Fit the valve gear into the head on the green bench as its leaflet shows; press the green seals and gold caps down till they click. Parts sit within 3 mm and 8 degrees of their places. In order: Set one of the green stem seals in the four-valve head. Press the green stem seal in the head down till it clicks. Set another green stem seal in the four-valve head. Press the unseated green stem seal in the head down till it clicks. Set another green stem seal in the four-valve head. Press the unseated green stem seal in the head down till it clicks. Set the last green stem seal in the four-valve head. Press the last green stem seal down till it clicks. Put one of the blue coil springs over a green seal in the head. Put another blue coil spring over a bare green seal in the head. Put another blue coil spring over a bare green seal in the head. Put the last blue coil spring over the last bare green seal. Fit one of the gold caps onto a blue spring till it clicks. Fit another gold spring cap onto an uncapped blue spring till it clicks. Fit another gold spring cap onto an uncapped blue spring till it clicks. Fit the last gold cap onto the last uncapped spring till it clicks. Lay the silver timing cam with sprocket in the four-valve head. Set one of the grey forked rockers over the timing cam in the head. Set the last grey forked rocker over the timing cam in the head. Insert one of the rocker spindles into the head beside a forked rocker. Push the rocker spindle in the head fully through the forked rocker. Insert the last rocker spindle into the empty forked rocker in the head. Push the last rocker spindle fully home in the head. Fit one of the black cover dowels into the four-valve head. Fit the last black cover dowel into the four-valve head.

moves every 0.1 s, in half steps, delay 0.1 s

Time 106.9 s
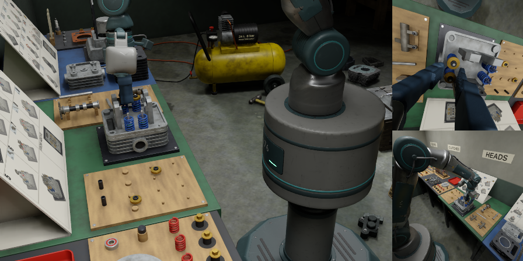C531 R447637517502599483521483404029e528528543

R509452484502496502500
R514440471500490500500
R525454443500476500500
R539476418500460500500
R545496402500446498500
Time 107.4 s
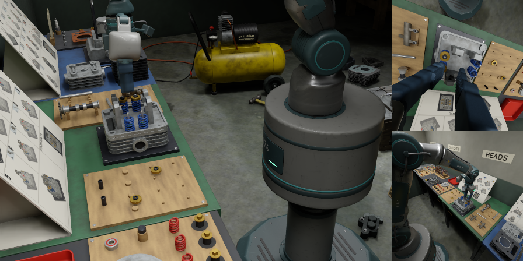C531 R450627511502599484530484406029e534525541

R546504400500440498500
R543508402500436498500
R545508404500434498500
R545512406500434500500
R543522410500438500500
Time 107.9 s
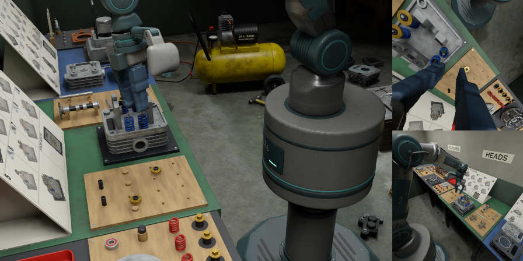C531 R462628485511599489575485435029e534527530

R534550428500446498500
R523576447500456498500
R514588471498472500500
R509584486498486500500
R504564496
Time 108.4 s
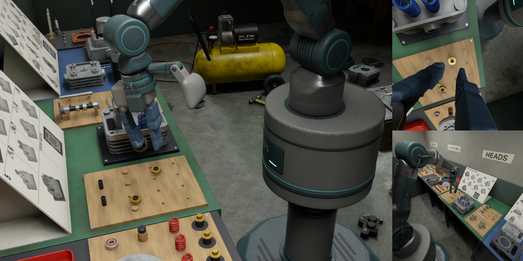C531 R470643468515599496595485474029e529533518

R502544500
R502520502
hold
hold
hold
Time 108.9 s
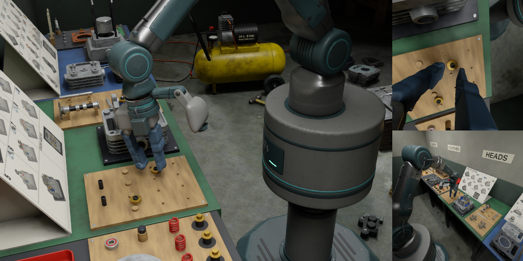C531 R470654467515599496596485476029e526536515

hold
hold
R500496504
hold
hold
R502498502
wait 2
R502512502
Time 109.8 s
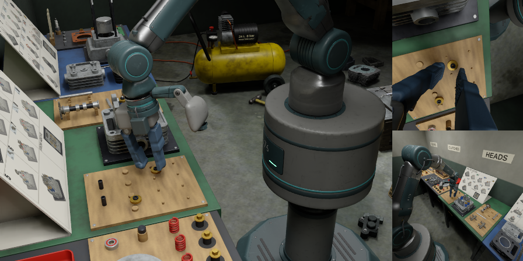C531 R470654467515599496596485476029e526536515

R504526502
R504528502
R504520502
R502508502
hold
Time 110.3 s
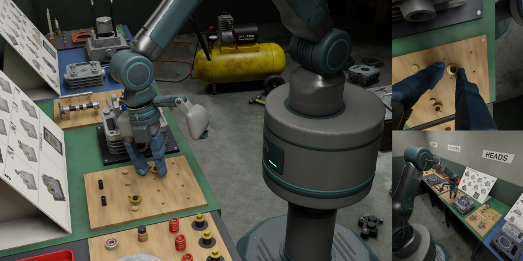C531 R470659467515599496596485476029e524538514

hold
R502500502500500500487
hold
hold
hold
hold
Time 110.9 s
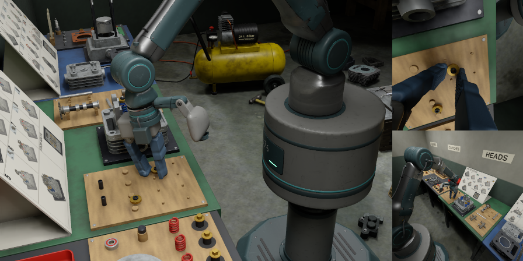C531 R470660467515599496596485476023e524538514

hold
hold
R502498502500500500490
hold
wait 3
R500474502
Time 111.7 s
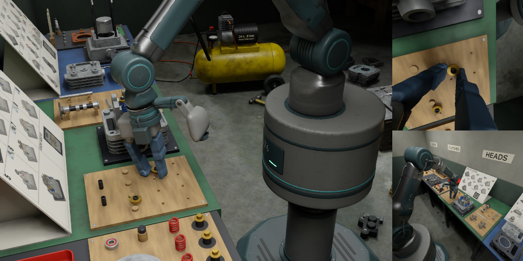C531 R471660467515599496596485476023e524538514

R500448504500502500500
R495420514500516500500
R490410528500536500500
R481416545498556500500
R477434559500568500500
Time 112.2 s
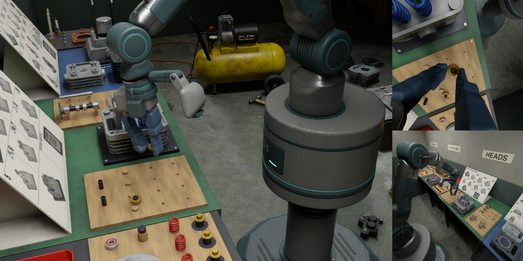C531 R469643471513599493590485459023e529533519

R472450569500574500500
R470458572500576500500
R468462576500570500500
R468468576500560500500
R477488557502538500500
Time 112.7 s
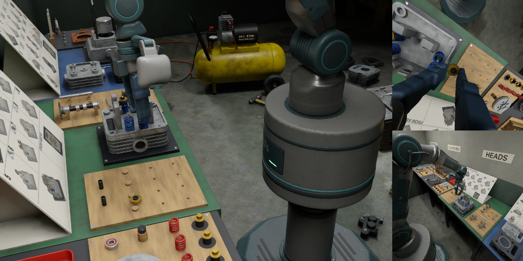C531 R460631489507599485546484413023e534526532

R488508531502518500500
R497512512
R500504504
hold
hold
hold
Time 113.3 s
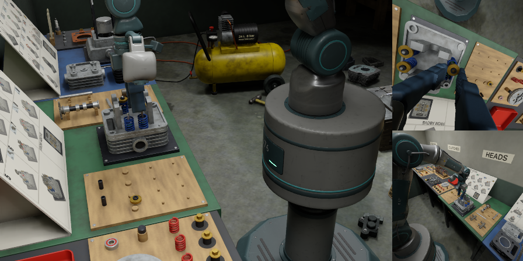C531 R457632496505599485534485407023e534526535

hold
R502498498
hold
R502498500
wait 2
R502504502498500502500
R502510502
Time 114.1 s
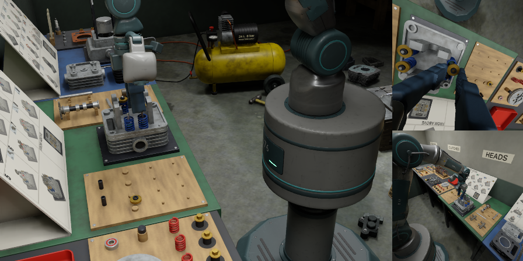C531 R457632495505599485534484407023e534526535

R502514502498500502500
R502516502
R502522502
R502526500
R502528500
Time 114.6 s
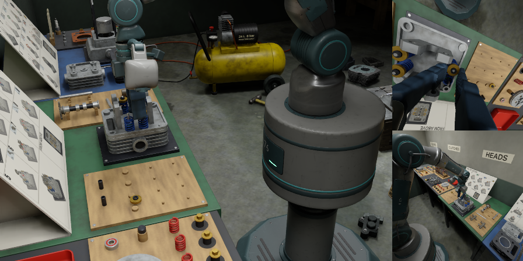C531 R457638496504599484534484408023e533526535

R502530500
R502532500
R502530500
R502520500
R502508500
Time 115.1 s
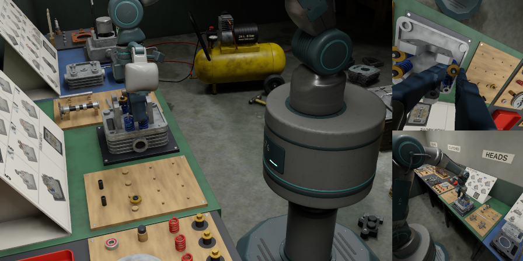C531 R457638496504599485534485407023e532527534

R502500500
R502494500
R502492500
hold
hold
R502492500498500500510
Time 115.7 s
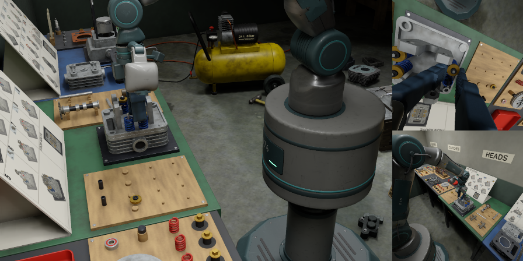C531 R457638496504599485534484407023e532527534

R502492500498500500506
hold
hold
R502492500502500500500
R502480498502500502500
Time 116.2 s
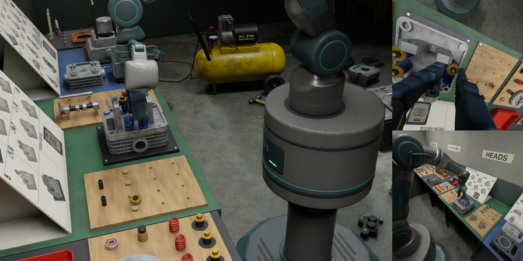C531 R457637496504599484534483408029e533526535

R503470484502494502500
R506466462502482500500
R505484440500462500500
R506512424500440500500
R506532422500426500500
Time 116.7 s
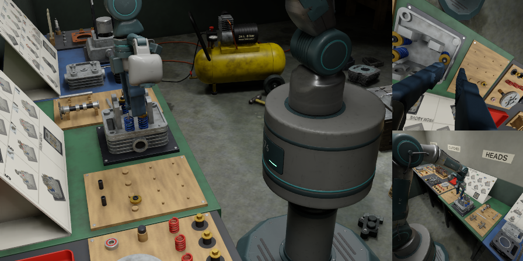C531 R458632488505599486547485413029e534527532

R508534426500422498500
R508532434500422498500
R508530436500424500500
R506532436500424500500
R506532434500424500500
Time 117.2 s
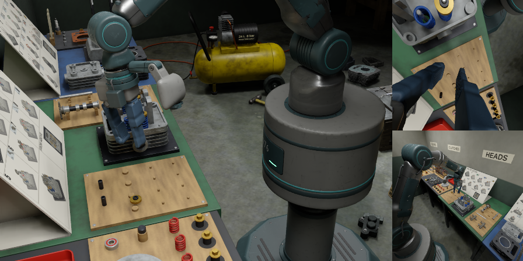C531 R460641469514599494592485464029e524536518

R504536430500426500500
R504538428500432500500
R505538438500448500500
R504530458500470500500
R503518480498488500500
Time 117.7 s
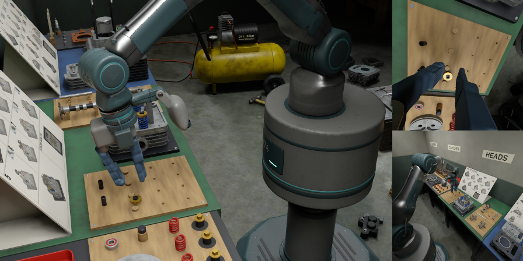C531 R461651450515599505595485526029e519548503

R500506494
hold
hold
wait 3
R502496504
hold
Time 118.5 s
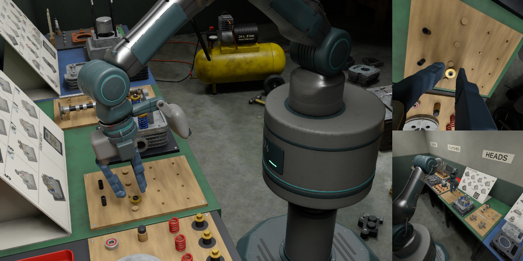C531 R461654447515599505594485531029e518550501

hold
hold
R502512502
R504526504
R504528504
R502518502
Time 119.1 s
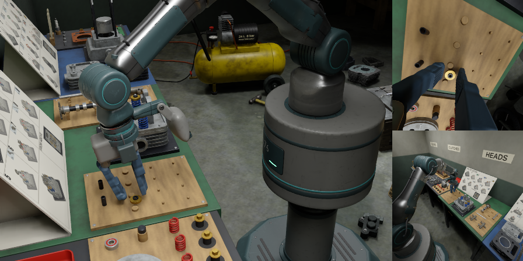C531 R461657448515599505594484531029e517551501

R500508502
hold
R502500502500500502487
hold
hold
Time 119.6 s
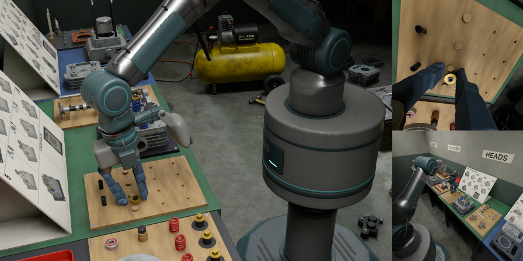C531 R461660448514599505594485531029e517552500

hold
hold
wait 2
R502498502500500498490
hold
hold
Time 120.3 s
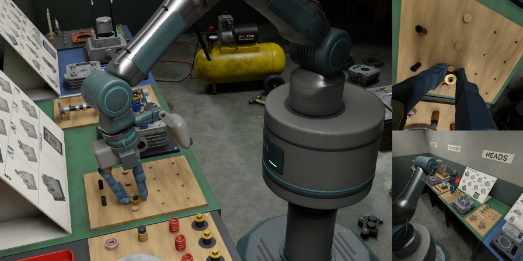C531 R461660448514599505594485531023e517552500

hold
hold
hold
R501478510500504500500
R501458522500512500500
R497444546498534502500
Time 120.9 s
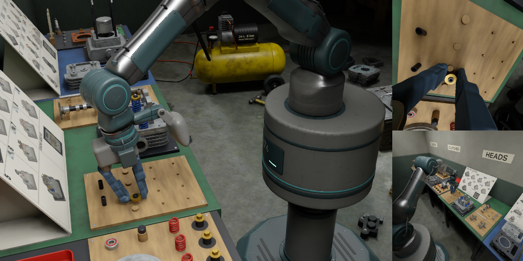C531 R461657449515599505595485529023e517552500

R494444566500556500500
R492448572500570500500
R492458566500574498500
R493462562500574500500
R493464560500574500500
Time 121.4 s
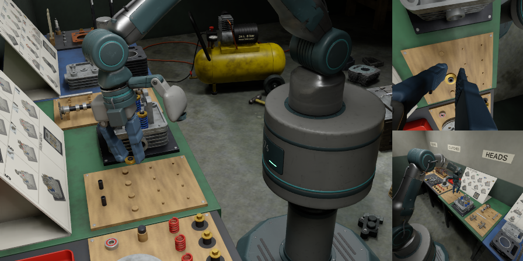C531 R459645465515599496595485474023e521540513

R493464560500574500500
R493464562500576500500
R492462564500576500500
R492460566500574500500
R490462572502568500500
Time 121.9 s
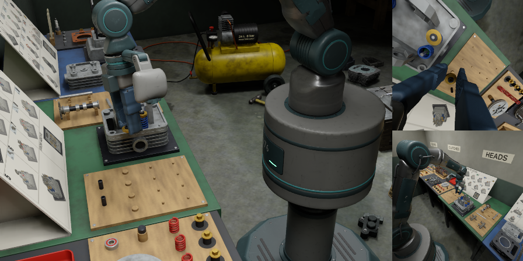C531 R456636481508599487556484419023e528531526

R490466572502560500500
R493486556500540500500
R496504534500518500500
R499508514502506500500
R502502504
